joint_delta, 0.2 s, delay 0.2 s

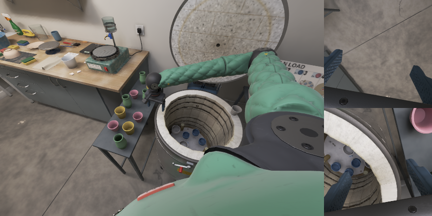R joints 71 61 -92 125 -110 81 -60, 591 -263 656, 1 -2 -100, 80 60 0, 88. L joints 149 87 -129 102 97 -109 15, 592 693 1052, 0 0 -100, 0 100 0, 110. Torso joints 802. Base. Head -30 50. Camera 127 -36 1267, 55 -32 -77, -50 -87 0

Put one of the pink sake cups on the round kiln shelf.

R502391511438514516481500 L501501501502500499501500 B500500500
